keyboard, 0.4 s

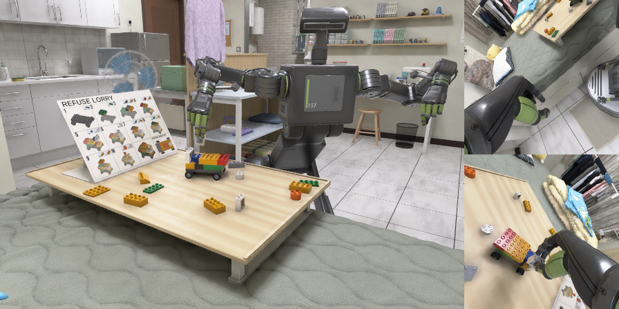R -108 272 1148, -14 99 -1, -14 -3 -99, 11, tips 15 34 124, 23 60 125, 6 60 125, -10 42 58, -22 41 53. L 743 254 1266, 0 100 1, 66 0 75, 6, tips 15 -32 125, 16 -62 125, 6 -43 75, -10 -40 66, -22 -39 60. Base. Camera 529, 0 29 96, 100 0 0

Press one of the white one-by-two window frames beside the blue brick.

R> a1 f16 s1 i1 e2 j3 x11 thumb 0 0 1 index 0 -2 0 middle 0 -1 0 ring 0 1 -1 little 0 1 -1
